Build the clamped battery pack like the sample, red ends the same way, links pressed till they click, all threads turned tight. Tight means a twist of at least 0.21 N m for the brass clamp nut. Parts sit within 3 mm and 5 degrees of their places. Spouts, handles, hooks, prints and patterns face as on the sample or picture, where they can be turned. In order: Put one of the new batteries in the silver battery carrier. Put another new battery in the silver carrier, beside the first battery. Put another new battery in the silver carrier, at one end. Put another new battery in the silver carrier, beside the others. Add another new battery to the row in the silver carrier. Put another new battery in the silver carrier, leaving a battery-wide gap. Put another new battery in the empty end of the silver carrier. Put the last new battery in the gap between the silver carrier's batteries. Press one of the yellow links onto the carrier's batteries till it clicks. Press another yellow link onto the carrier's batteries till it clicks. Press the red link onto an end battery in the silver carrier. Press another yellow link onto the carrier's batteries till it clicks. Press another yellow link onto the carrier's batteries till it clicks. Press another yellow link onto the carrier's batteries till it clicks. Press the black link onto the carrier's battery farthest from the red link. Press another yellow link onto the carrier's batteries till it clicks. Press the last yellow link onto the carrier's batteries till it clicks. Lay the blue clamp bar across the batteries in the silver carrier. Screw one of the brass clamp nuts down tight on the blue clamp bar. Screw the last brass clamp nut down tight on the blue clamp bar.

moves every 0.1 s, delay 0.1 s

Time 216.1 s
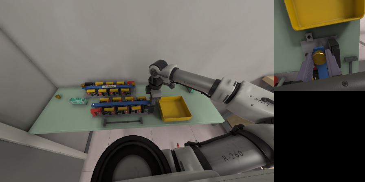C549 R520614332500600500508500400026e578546264 E494548

R500500500500504500500
hold
hold
R500500500500502500514
hold
hold
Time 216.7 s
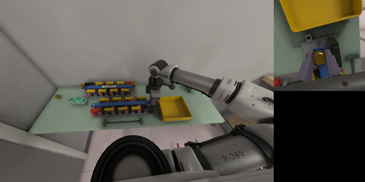C549 R520614332500600501503501400026e577545264 E494548

hold
hold
hold
R500492500
R500485500500499500500e499497499
R498485500500497500500e500502502
